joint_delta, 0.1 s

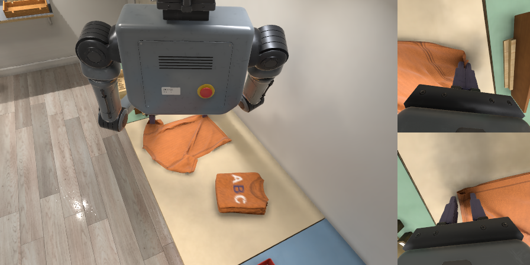R joints 22 7 -30 57 -37 -62 -54, 494 -116 826, 9 4 -99, -90 -43 -10, 31. L joints 6 6 -14 74 -30 -76 -52, 424 169 827, 0 0 -100, 100 -8 0, 4. Torso joints 716. Base. Camera -685 13 1861, 70 -7 -71, -5 -100 5

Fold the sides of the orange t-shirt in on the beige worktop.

R500500500500500500500494 L500500500500500500500497 B500500500
